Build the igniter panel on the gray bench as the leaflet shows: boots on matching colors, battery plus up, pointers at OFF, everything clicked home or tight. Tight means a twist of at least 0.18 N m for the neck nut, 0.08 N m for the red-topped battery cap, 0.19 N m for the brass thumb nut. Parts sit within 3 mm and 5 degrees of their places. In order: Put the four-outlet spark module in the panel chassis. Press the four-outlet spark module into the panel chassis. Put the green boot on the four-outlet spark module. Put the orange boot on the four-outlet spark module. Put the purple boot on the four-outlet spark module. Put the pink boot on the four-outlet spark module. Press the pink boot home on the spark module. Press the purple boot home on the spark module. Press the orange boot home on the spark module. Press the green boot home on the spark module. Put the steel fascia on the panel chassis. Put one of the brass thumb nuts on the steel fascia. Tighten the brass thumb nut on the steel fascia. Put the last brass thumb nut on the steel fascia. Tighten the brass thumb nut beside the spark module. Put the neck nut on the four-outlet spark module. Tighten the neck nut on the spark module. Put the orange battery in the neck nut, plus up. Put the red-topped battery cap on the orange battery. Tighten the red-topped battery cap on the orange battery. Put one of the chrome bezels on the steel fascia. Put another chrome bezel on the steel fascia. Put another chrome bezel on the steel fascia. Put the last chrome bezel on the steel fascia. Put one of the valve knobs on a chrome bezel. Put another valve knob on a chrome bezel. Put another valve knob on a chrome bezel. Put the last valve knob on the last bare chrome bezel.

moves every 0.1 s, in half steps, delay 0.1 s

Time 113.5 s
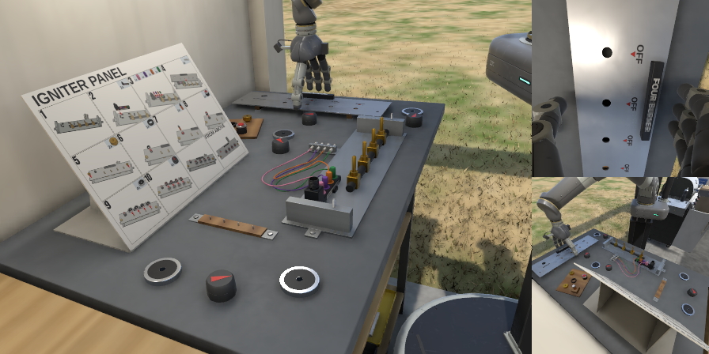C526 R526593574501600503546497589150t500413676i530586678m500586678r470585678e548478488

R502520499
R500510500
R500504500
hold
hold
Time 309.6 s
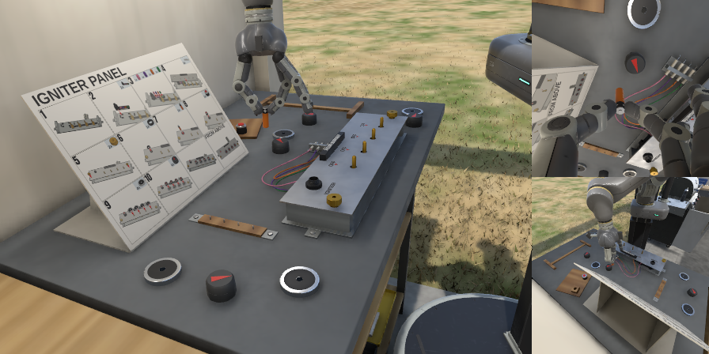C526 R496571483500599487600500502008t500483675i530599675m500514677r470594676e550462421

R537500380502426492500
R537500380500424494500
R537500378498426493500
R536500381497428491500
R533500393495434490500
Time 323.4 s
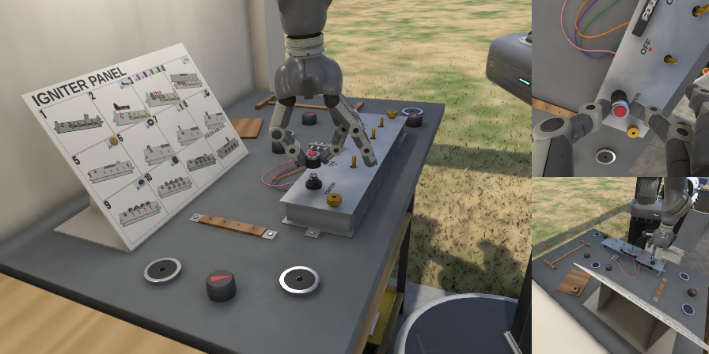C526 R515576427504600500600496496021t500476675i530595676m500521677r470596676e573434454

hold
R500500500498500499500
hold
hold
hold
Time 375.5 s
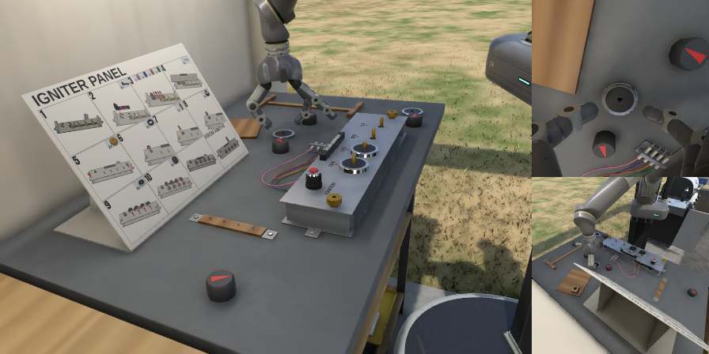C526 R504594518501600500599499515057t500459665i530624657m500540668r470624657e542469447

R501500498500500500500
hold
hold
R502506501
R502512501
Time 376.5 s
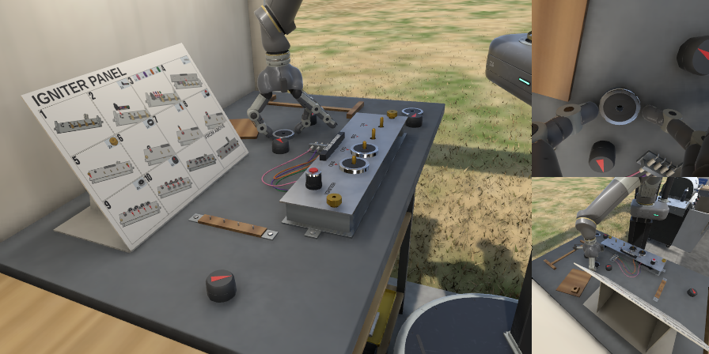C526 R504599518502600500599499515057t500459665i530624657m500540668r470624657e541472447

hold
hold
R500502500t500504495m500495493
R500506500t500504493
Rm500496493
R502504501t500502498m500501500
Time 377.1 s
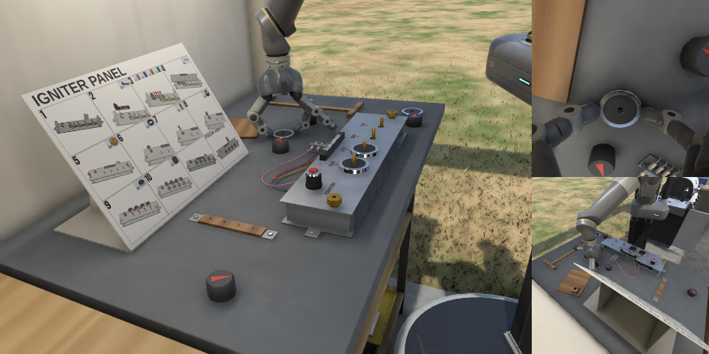C526 R504601518501600500599499515050t500462660i530624657m500535662r470624657e540472448

Rt500499505i500498502m500497501r500498502
Rt500500505i500493506m500496501r500493506
R500498500
R500496500t500503499i500492506m500495497r500492506
R500490500i500492506r500492506
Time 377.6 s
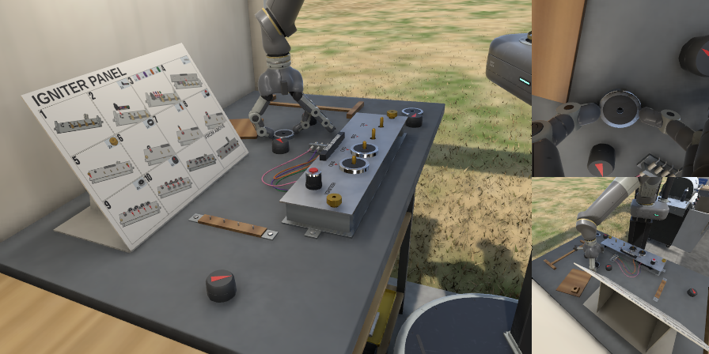C526 R504600518501600500599499515049t500462663i530618662m500534662r470619662e540472448

R500480500i500492506r500492506
R501460498t500503497i500492505m500495498r500492505
R505442497t500504495i500493504r500493505
R517430493m500496499r500495503
R533426487i500494503r500495503
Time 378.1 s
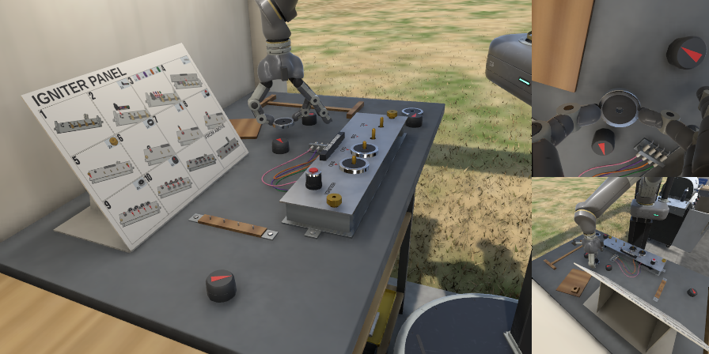C526 R505590517501600500599499515047t500463660i530606670m500533661r470608670e543467446

R555440477t500504498i500494503r500498501
R574460470m500494498r500498501
R591480463r500498501e542448465
R603494456e545450468
R611500452
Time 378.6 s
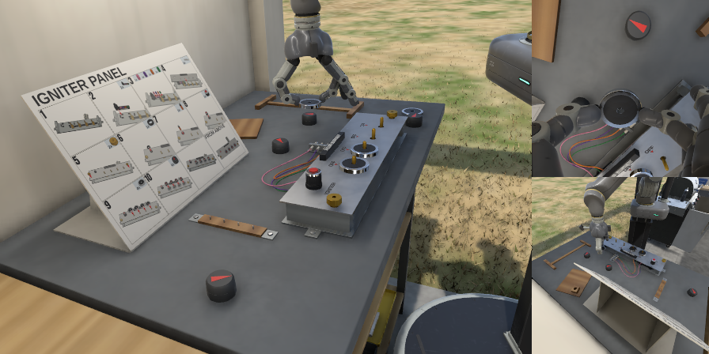C526 R524578509500600500599499515047t500463658i530601673m500534661r470603672e555450438

R613500453r500498501
R612500457
R603500458
R586500464
R569502473
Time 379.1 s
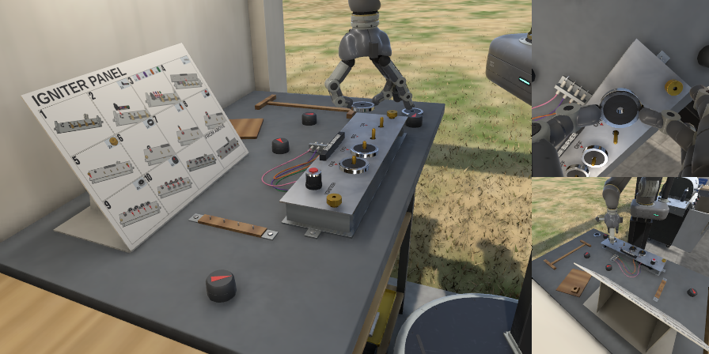C526 R554578497500600500599500515047t500463658i530600673m500534661r470601673e570436434

R543512482
R523518492
R509514499
hold
hold
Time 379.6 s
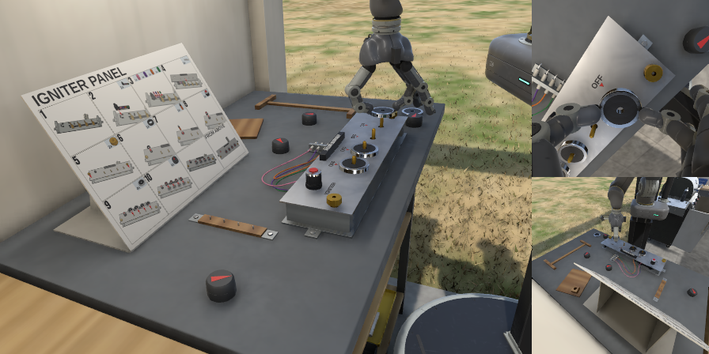C526 R562581493501600500599499515047t500463658i530600673m500534661r470601673e574433435

hold
R501502498502500501500
R499506496504500499500
R497508495506500500500
R499510498
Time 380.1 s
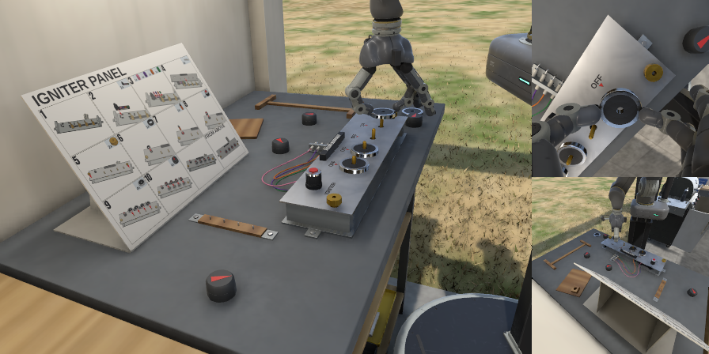C526 R562582493501600502599498515047t500463658i530600673m500534661r470601673e574433434

R500512500
R500512500
R500510500
R500510500
R500510500
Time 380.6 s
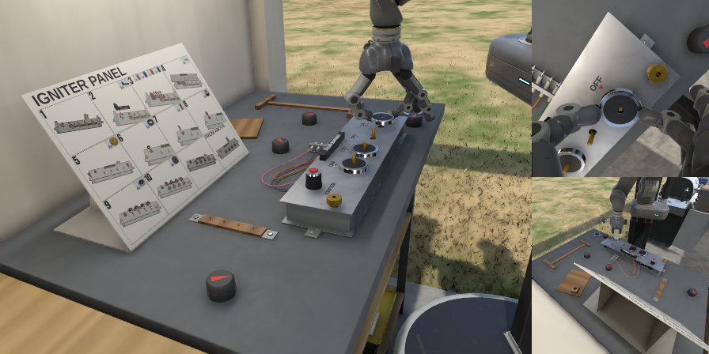C526 R562585493501600503599498515047t500463658i530600673m500534661r470601673e572435434

R500510500
R500510500
R500510500
R500510500
R500510500
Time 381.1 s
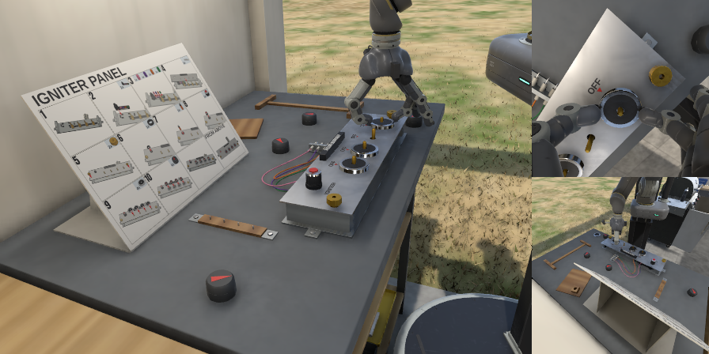C526 R562588493501600503599498515047t500463658i530600673m500534661r470601673e569436436

hold
R500500500
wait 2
Rt500502499m500497499r500499500
R500498500t500501500m500499500r500499500
R500496500t500499502m500501502r500501500
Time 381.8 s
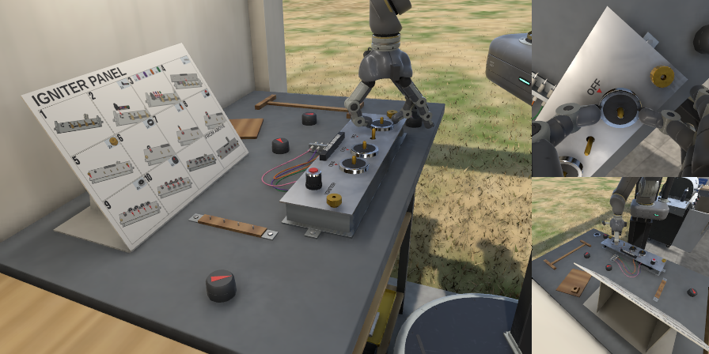C526 R562589493501600503599498515047t500463658i530600673m500534661r470601674e569437437

R500492500t500498504m500503505r500501500
R500486500t500496506i500502499m500504506r500502499
R502480501i500513493m500504505r500512493
R503472503i500516490m500502502r500515490
R506466508i500516489r500515490
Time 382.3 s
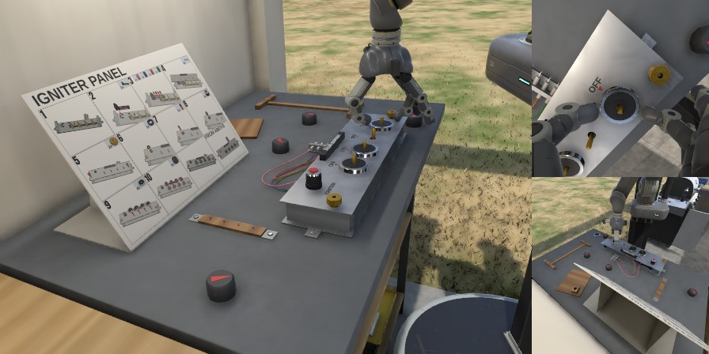C526 R562586493501600503599498515055t500460664i530604672m500538667r470604672e571435435

R517478526i500512490
R530494547i500509493r500507494
R543504570498500499500i500506495r500505496
R555508586t500499500m500501500r500505496
R562510592498500499500
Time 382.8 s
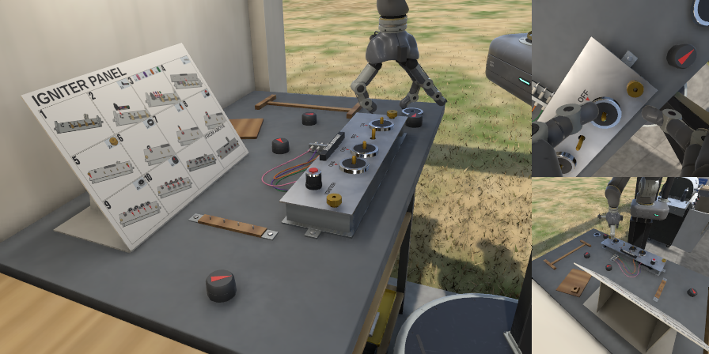C526 R569581503501600503599499515056t500459665i530624658m500539667r470618663e574433442

R562510592r500505496
R564510593r500504496
R563508595498502499500
R559508587
R550512576500500500500
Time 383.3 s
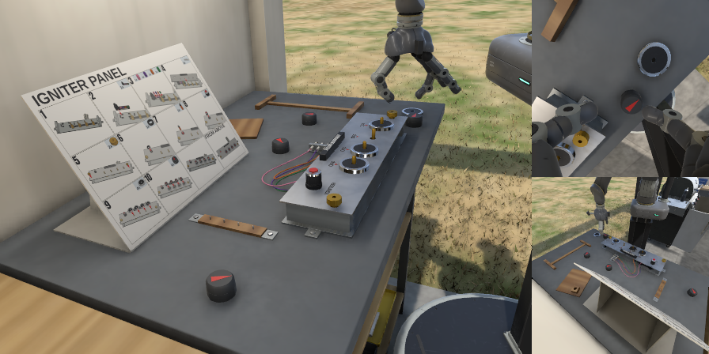C526 R586584528501600501599499515058t500458665i530624657m500539667r470624658e571438468

R539522558
R529534542
R516540524
R506538508
R502524501
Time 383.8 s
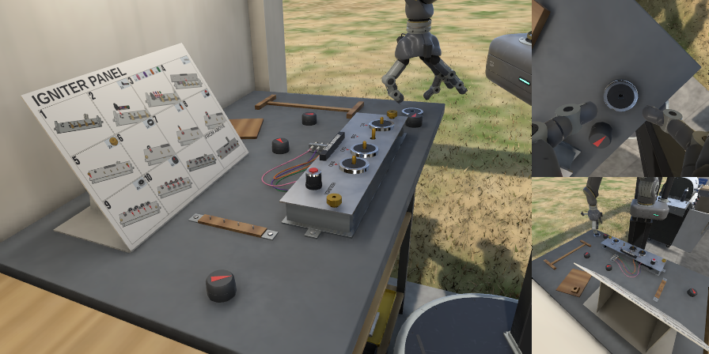C526 R596592543501600500599499515058t500458665i530624657m500540667r470625657e571446486

hold
R500500500500500500500
hold
hold
R500504500
R499510498
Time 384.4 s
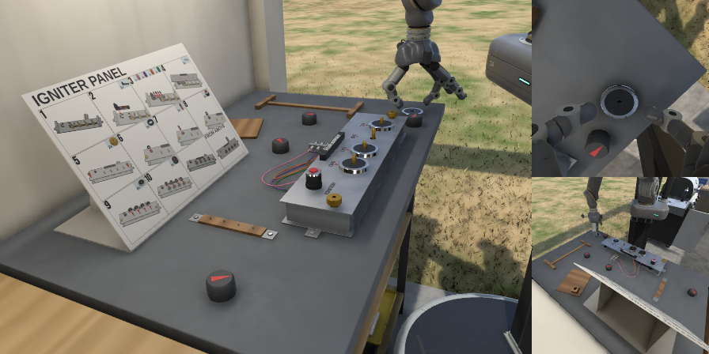C526 R597595543501600500599499515058t500458665i530624657m500540667r470625657e570448488

R498516499
R500520500
R502518501
R500512500
hold
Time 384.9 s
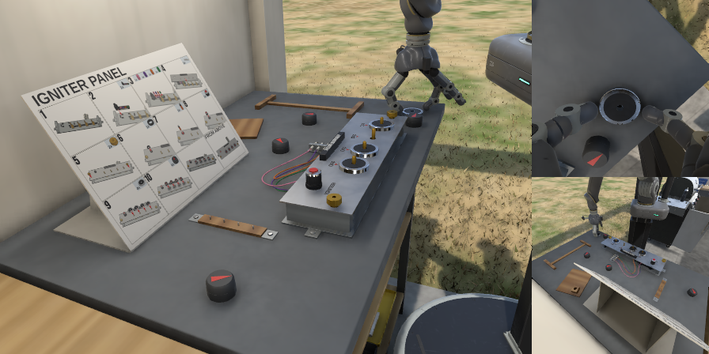C526 R596599543501600500599499515058t500458665i530624657m500540667r470625657e569450491

hold
R500504500t500501498m500497496
R500506500t500505493m500495493
R502506501t500505493m500495493
R500504500m500496496
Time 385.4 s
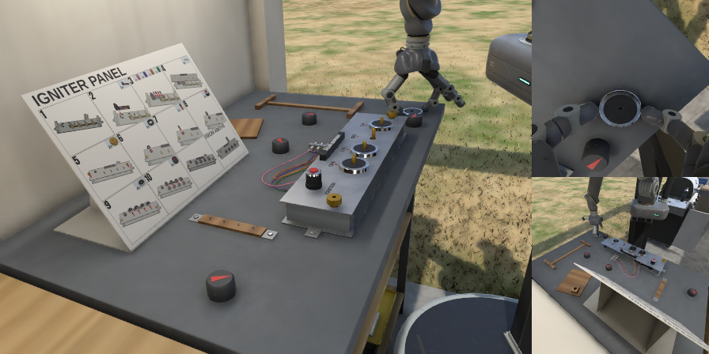C526 R596600543501600500599499515053t500460663i530624657m500537664r470625657e569451492

R500502500t500500503m500499501r500499501
Ri500494505m500496501r500494505
R500500500t500500506i500493506r500493506
R500498500t500502502i500492506m500495498r500492506
R498490499t500503499i500492506m500495497r500492506
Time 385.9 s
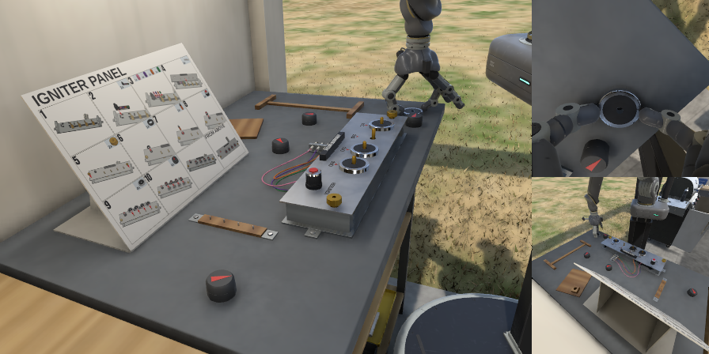C526 R597601543501600500599499515049t500462662i530620660m500534661r470620660e569451492

R498480499i500492506r500492506
R501458498t500505495i500492505m500495498r500492505
R497440495500502500500i500492505m500496499r500492505
R489428482500506500500i500492505r500492505
R481428467501512498500t500504497i500493504r500493504
